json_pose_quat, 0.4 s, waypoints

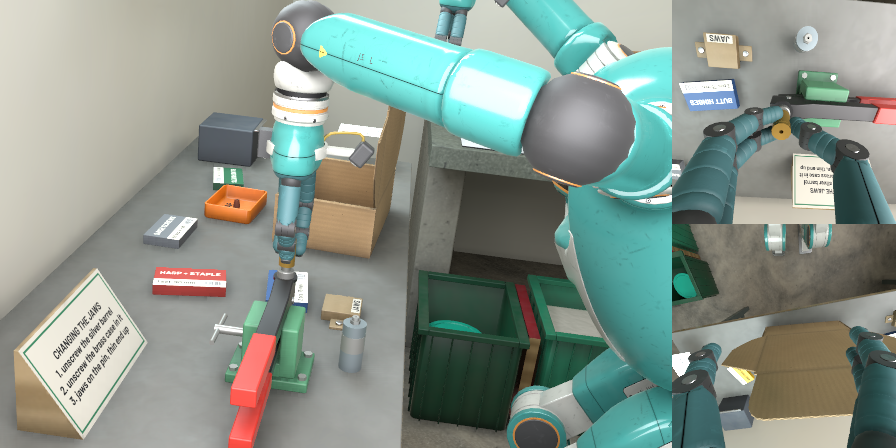R 364 -76 279, 0 0 -100, 0 100 0, 126, tips 0 -75 146, 12 74 147, -12 74 147. L 473 410 131, 0 0 -100, -15 99 0, 6, tips 0 12 144, 12 -9 145, -12 -12 145. Base. Camera 261 1222 480, 18 -92 -35, -97 -23 10
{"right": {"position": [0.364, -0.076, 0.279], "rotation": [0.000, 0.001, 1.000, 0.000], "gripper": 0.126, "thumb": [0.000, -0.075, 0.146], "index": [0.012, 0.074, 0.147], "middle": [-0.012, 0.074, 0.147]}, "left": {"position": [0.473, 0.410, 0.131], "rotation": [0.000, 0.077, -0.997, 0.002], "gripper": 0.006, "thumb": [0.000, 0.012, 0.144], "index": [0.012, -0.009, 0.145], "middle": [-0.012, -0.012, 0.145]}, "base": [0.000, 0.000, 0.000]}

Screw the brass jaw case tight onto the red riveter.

{"left": {"position": [0.476, 0.410, 0.131], "rotation": [-0.001, -0.352, -0.936, 0.001], "gripper": 0.000, "thumb": [0.000, -0.012, 0.131], "index": [0.012, 0.007, 0.137], "middle": [-0.012, 0.005, 0.137]}}
